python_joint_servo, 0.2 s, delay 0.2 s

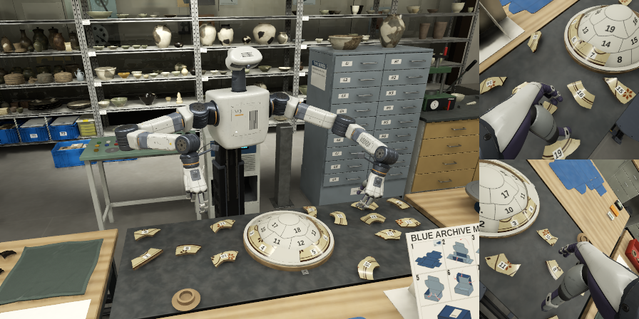R joints 64 79 -60 116 77 -82 36, 449 -370 206, -34 0 -94, 94 0 -34, 96, tips 15 -12 123, 23 106 124, 6 106 125, -10 40 66, -21 39 60. L joints 70 44 -73 57 98 -80 -17, 598 319 99, -52 -5 -85, -73 55 41, 55, tips 14 -11 125, 24 -82 125, 7 -82 125, -10 -40 66, -21 -39 60. Torso joints 770. Base. Camera 1514 -698 849, -83 39 -40, 44 90 -2
right.servo_j([1.118, 1.378, -1.054, 2.032, 1.350, -1.436, 0.636])
right.gripper.move(0.096)
right.move_thumb(0.015, -0.012, 0.123)
right.move_index(0.023, 0.106, 0.124)
right.move_middle(0.006, 0.106, 0.125)
right.move_ring(-0.010, 0.040, 0.066)
right.move_little(-0.021, 0.039, 0.060)
left.servo_j([1.220, 0.763, -1.270, 0.999, 1.708, -1.389, -0.301])
left.gripper.move(0.055)
left.move_thumb(0.014, -0.011, 0.125)
left.move_index(0.024, -0.082, 0.125)
left.move_middle(0.007, -0.082, 0.125)
left.move_ring(-0.010, -0.040, 0.066)
left.move_little(-0.021, -0.039, 0.060)
torso.move(0.770)
base.move(0.000, 0.000, 0.000)

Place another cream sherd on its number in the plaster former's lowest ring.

right.servo_j([1.118, 1.378, -1.054, 2.031, 1.350, -1.437, 0.635])
right.move_ring(-0.010, 0.041, 0.066)
left.servo_j([1.265, 0.924, -1.363, 1.202, 1.381, -1.329, 0.502])
left.gripper.move(0.056)
left.move_thumb(0.015, -0.012, 0.124)
left.move_little(-0.021, -0.039, 0.059)
